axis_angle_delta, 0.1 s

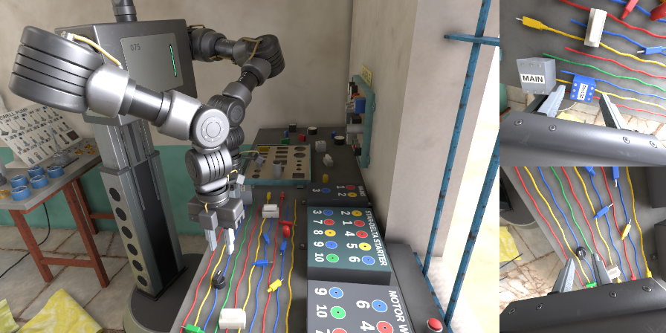R 520 -281 106, 0 0 -100, 99 14 0, 32. L 402 -44 61, 0 1 -100, 38 -92 -1, 64. Base. Camera 872 -696 555, -48 77 -43, 87 49 -8

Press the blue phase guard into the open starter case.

right position: 0.0 0.0 0.0
left position: 0.0 0.0 -0.1; rotation: -0.87 -0.49 -0.09 0.3
